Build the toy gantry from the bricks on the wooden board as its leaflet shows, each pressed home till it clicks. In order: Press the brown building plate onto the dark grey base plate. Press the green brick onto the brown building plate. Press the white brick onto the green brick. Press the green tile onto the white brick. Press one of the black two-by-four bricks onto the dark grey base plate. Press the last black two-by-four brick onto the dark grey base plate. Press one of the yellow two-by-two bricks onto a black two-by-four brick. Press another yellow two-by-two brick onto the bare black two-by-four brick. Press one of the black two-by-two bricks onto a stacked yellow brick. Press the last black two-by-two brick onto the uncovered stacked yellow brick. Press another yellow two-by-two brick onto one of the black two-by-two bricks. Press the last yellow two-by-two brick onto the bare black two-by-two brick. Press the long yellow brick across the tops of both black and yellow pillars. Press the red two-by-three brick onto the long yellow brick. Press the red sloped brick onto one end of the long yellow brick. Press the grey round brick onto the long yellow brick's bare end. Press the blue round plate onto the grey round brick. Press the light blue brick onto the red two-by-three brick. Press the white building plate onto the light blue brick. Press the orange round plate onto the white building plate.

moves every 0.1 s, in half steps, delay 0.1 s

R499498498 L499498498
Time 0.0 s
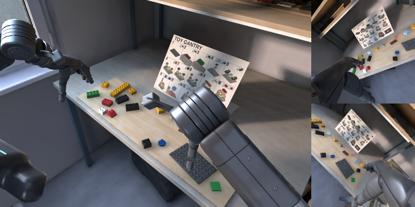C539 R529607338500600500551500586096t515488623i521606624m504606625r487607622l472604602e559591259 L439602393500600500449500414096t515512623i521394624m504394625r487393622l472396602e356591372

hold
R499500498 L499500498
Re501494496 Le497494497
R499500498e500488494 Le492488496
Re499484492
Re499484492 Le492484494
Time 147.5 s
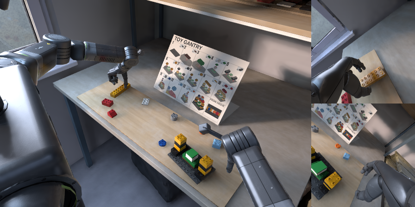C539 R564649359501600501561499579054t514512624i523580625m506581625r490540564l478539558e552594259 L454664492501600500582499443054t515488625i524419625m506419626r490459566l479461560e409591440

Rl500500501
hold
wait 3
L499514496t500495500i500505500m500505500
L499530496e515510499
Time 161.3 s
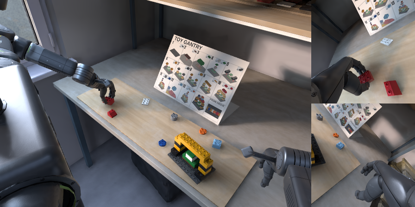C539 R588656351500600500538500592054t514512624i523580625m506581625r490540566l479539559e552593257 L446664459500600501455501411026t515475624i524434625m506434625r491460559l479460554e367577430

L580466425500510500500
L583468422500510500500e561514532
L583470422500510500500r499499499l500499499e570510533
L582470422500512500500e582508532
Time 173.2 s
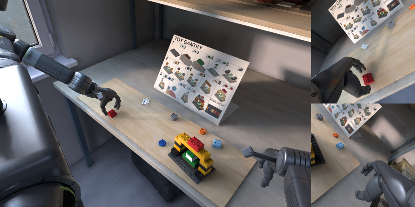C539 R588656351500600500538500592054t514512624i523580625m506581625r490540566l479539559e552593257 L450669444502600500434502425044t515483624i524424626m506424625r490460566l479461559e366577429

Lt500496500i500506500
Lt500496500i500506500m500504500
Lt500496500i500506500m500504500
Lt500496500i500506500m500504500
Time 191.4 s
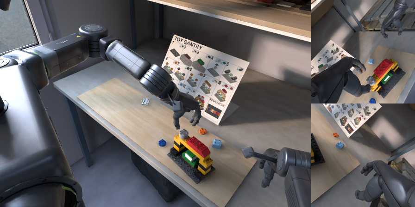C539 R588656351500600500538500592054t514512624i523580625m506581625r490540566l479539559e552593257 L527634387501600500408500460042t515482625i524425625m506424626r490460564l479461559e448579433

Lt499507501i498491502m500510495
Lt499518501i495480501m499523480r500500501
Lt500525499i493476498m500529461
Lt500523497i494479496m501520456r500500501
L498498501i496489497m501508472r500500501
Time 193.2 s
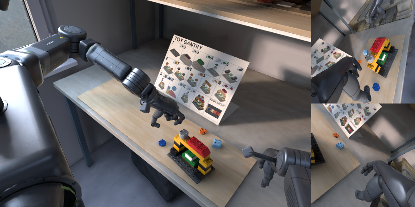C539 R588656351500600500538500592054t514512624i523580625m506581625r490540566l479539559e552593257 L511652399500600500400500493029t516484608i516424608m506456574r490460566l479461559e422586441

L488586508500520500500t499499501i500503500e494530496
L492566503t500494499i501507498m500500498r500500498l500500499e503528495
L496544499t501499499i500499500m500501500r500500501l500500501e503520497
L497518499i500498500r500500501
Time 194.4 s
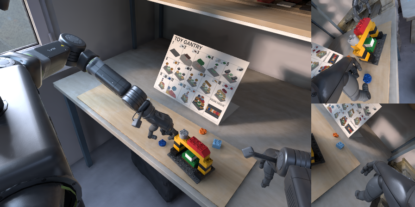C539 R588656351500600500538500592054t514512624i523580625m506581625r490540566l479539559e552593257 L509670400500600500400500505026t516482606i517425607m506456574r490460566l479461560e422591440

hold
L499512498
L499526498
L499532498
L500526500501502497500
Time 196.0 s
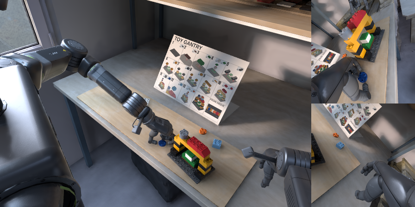C539 R588656351500600500538500592054t514512624i523580625m506581625r490540566l479539559e552593257 L509677400501600500400500506026t517482606i516425607m506456574r490460566l479461560e422596438

Lt499500500
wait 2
Lt500496500i500504501
hold
Li501505500
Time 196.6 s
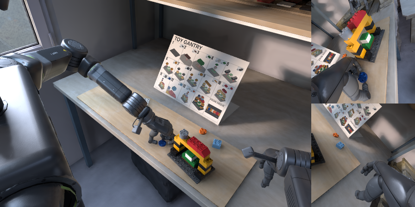C539 R588656351500600500538500592054t514512624i523580625m506581625r490540566l479539559e552593257 L509677400501600500400501506022t516479606i516427608m506456574r490460566l479461560e422596438

Lt501498500i501506500
Li501505500
Lt500499500i500505500
Lt500497500i500505500
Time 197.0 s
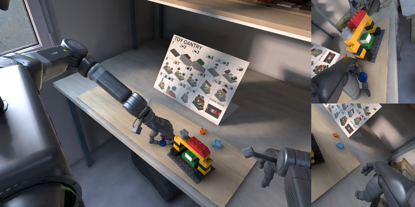C539 R588656351500600500538500592054t514512624i523580625m506581625r490540566l479539559e552593257 L509677400501600500400501506018t517477606i517431608m506456574r490460566l479461560e422596438

Lt499500500i500501500
Lt500499499i500502499m500500498r500500498l500500498
Lm500500497r500500497l501500497
Lt501497499i501503499m500500497r500500497
Lm500500497r500500497l501499498
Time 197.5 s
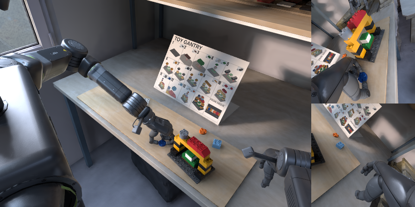C539 R588656351500600500538500592054t514512624i523580625m506581625r490540566l479539559e552593257 L509677400500600500400500506017t517477606i517433607m506456572r490460564l479461558e422596438

Lt500498500r500499498l500499498
hold
Lm500500499
hold
L500492500
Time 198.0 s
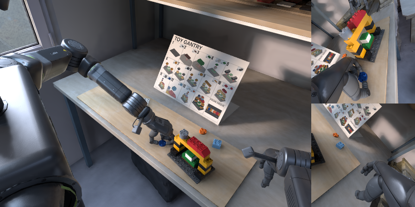C539 R588656351500600500538500592054t514512624i523580625m506581625r490540566l478539559e552593257 L509677400500600500400500506016t517475606i518433608m506456569r490459562l479460556e422596438

L500484500
L500472500
L497462499
L499446498
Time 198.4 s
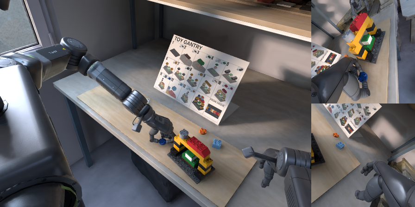C539 R588656351500600500538500592054t514512624i523580625m506581625r490540566l479539559e552593257 L509674400500600500400500506016t517475607i518433608m506456569r490459562l479460556e422595439

L499434498
L501422497
L501412497e496452508
L506398494e499440509
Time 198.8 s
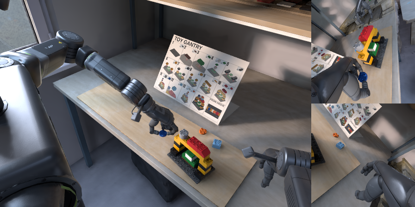C539 R588656351500600500538500592054t514512624i523580625m506581625r490540566l479539559e552593257 L509658400501600500400501506016t517475607i518433608m506456569r490459562l479460556e420586441

L510392492500504500500
L518394484
L530398477501506502500
L550436460
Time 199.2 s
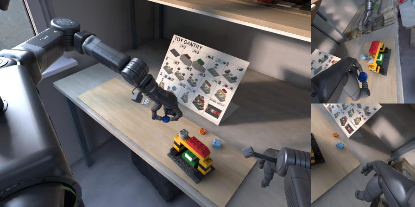C539 R588656351500600500538500592054t514512624i523580625m506581625r490540566l479539559e552593257 L512639398501600500400501507016t517475607i518433608m506456569r490459562l479460556e421577441

L568484450500504500500
L568526450500504500500e583512478
L554542461
L528540478499502498500
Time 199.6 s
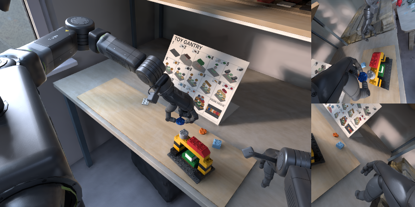C539 R588656351500600500538500592054t514512624i523580625m506581625r490540566l479539559e552593257 L525637389500600500401500511016t517475607i518433608m506456569r490459562l479460555e436575438

L507532489
L497518499
L496508499
L498500501
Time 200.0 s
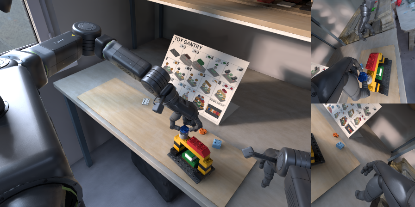C539 R588656351500600500538500592054t514512624i523580625m506581625r490540566l478539559e552593257 L527643387501600500401501511016t517475607i518433608m506456569r490459562l479460555e441579436

hold
hold
L498502501502504499500
L498508501503508497500
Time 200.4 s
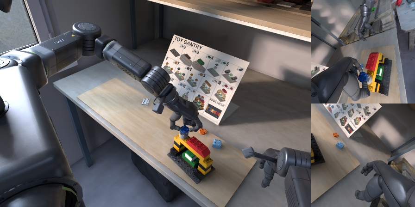C539 R588656351500600500538500592054t514512624i523580625m506581625r490540566l479539559e552593257 L527643387501600500401501511016t517475607i518433608m506456569r490459562l479460555e440579436

L497510499
L497506499
L498504501
L498506501
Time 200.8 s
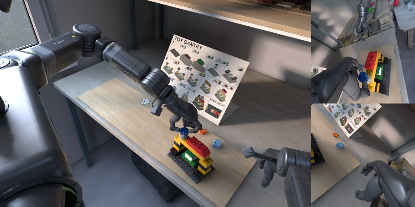C539 R588656351500600500538500592054t514512624i523580625m506581625r490540566l479539559e552593257 L527645387502600501401502515016t517475607i518433608m506456569r490459562l479460555e440580436

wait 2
Li500502500
Li500501500
Lt500501500i500499500
Lt500502500i500499500
L497494499t500503500i500498500
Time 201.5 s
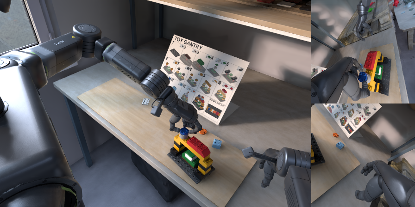C539 R588656351500600500538500592054t514512624i523580625m506581625r490540566l478539559e552593257 L527646387502600501401502515017t517476606i518432608m506456569r490459562l479460555e440581436

L497486499t500503500i500498500
L497480499i500498500
L498478501t499500500i499498500m500500502r500500502l500500501
Lm500500504l500501502
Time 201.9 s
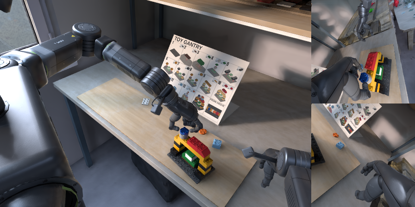C539 R588656351500600500538500592054t514512624i523580625m506581625r490540566l478539559e552593257 L527643387502600501401502515021t517479606i517429608m506456569r490459562l479460556e440579436

L497492499m500500504l500501503
Lm500500503r500500502
Lm500500502l500500502
Lr500500502
L498498501t501495500i501506500
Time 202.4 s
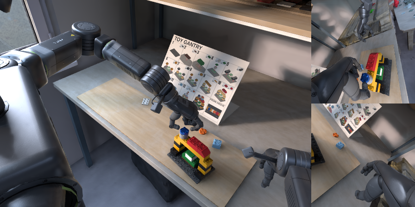C539 R588656351500600500538500592054t514512624i523580625m506581625r490540566l479539559e552593257 L527642387502600501401502515021t516478606i517428608m506456574r490459565l478461559e440579436

Lt501489500i501511500
L499498503499500503500t501489500i501512500
Lt501492500i501505500
L499498503t501495500i501505500
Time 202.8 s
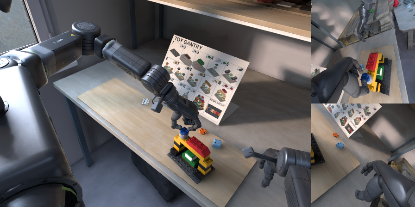C539 R588656351500600500538500592054t514512624i523580625m506581625r490540566l479539559e552593257 L527642387501600501401501515004t517467606i518439608m506456574r490459566l478461559e440579436

Lt500496500
L497500503498500501500t499506499i500504498
L496504501t500501498i501507497m500500498r500500498l501500498
L498508501t500499500i500501500m500500501r500501500l501500500
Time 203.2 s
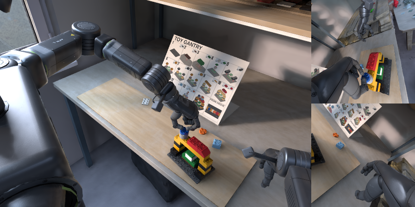C539 R588656351500600500538500592054t514512624i523580625m506581625r490540566l478539559e552593257 L527643388500600500401500515002t517467606i519443607m506456574r490459566l478461559e440579436

L497510499t500498501i500499501m500500501
L497510499t500497501l500500501
L496514499t500499500i500501500
L496516501t501495497i501506497m500500497r500499498l500500498
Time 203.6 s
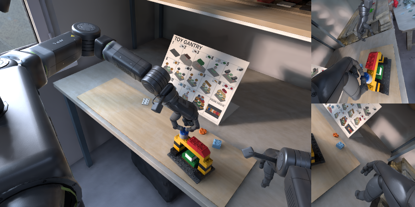C539 R588656351500600500538500592054t514512624i523580625m506581625r490540566l479539559e552593257 L527644388501600500401501515000t517464606i519444607m506456574r490460566l479461559e440580436

L496516499501500502500t501491495i501509495r500500497e502498499
L494520500t501493497i501506498m500500497l501500497e502500499
L496520499t500497500i500501500m500500497r500500497e502504499
L496524499t501499501i500500501m500500497r500500497l501500498e500514500
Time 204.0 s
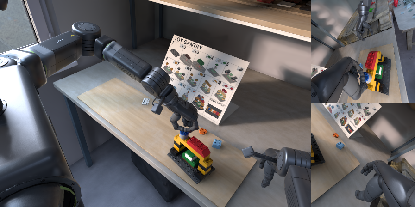C539 R588656351500600500538500592054t514512624i523580625m506581625r490540566l478539559e552593257 L527645388501600500401501515000t518461602i520449604m506456571r491460562l479461556e440579436

L496528499t500501502i499499502m500500497l500500498
L498498501501500502500i499498503m500500497r500500497l500500498
Lm500500497l500500498
Lm500500497r499499497l500499498
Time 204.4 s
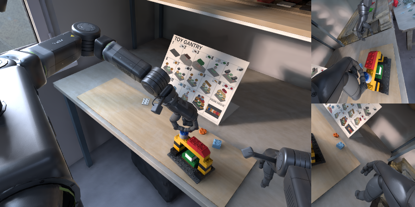C539 R588656351500600500538500592054t514512624i523580625m506581625r490540566l479539559e552593257 L527645388500600500401500515000t518461604i519448605m506456567r491460560l479461554e440580436

Lt500499501m500500497l500499498
Lm500499498
Lm500499498r500499499l500499499
R494498508 L496496499t500502501i499497501m500499500r500499500
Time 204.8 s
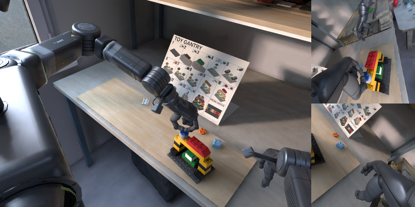C539 R588656351500600500538500592054t514512624i523580625m506581625r490540566l479539559e552593257 L527645388500600500401500515000t518461604i519448605m507456564r490459557l479460552e440579436

R487498523 L496482499t499508501i498489502m500499503r500500502l500500503
R473498547 L487478519t498517503i497481502m500503506r500501506l500501504
R459500573 L474486549t499518502i498481501m500501505l501502507
R447506594 L461506578500502500500i498487500m500500506e434488522
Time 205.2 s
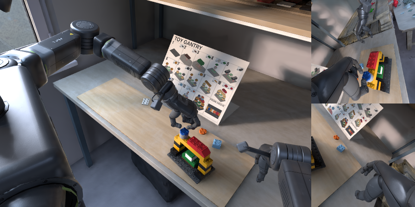C539 R585656357499600500538500592054t514512624i523580625m506581625r490540566l478539559e552594260 L526642390500600500401500515012t516472606i517434607m507457568r490460561l478460555e439578437

R443508606 L453518594t500506500m500499506r500500502
R444510605e489508594 L451526601r500500502
R444512605e484504596 L449530601r500500502l500500501
R446514598 L451530599500502500500r500500502
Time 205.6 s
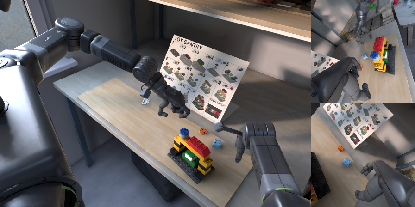C539 R574658378499600500538500592054t514512624i523580625m506581625r490540566l479539559e551596277 L517646409500600500401500516026t516481607i516425607m507456574r490460564l479461559e424577441

R448520591 L453532598
R458518575 L456528590500502500500
R472518549 L463522573
R485514526 L476514548
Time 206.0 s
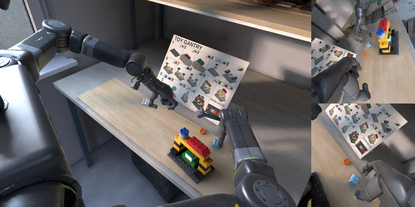C539 R564662396499600499538501592054t514512624i523580625m506581625r490540566l479539559e546599295 L508653429500600500401500517026t516481607i516424607m507456574r490460566l479461560e412579442

L490504520
hold
hold
hold
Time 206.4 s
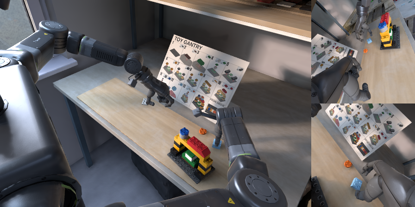C539 R563664398500600500538500592054t514512624i523580625m506581625r490540566l479539559e544600299 L505654433500600500402500517026t516481607i516424607m507456574r490460566l479461560e409580442

hold
hold
L499498496
R501498496 L500498494
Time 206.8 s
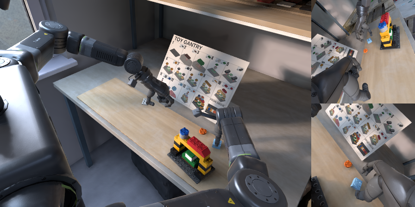C539 R563664398500600500538500592054t514512624i523580625m506581625r490540566l479539559e544600299 L505654433500600500402500517026t516481607i516424607m507456574r490460566l479461560e409580442

hold
hold
hold
R499516496t500503500i500497500m500497500
R499532496t501505500i500495500m500495500
